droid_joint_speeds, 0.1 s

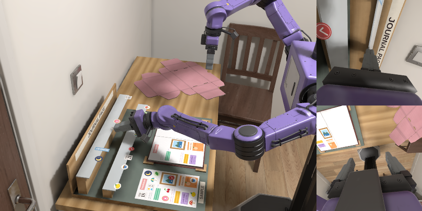R joints 143 24 58 96 106 100 -156, 458 -80 285, 0 0 -100, 0 -100 0, 94. L joints 78 38 89 73 4 42 157, 786 233 110, 93 0 -37, 37 0 93, 0. Torso joints 727. Base. Camera 455 1256 919, 14 -82 -55, -98 -18 2

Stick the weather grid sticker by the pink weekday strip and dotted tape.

[0.02, 0.02, 0.00, 0.03, 0.00, 0.00, 0.01, 0.00, 0.17, 0.14, -0.06, 0.21, 0.37, 0.04, -0.28, 1.00, 0.000, 0.000, 0.000, 0.00]
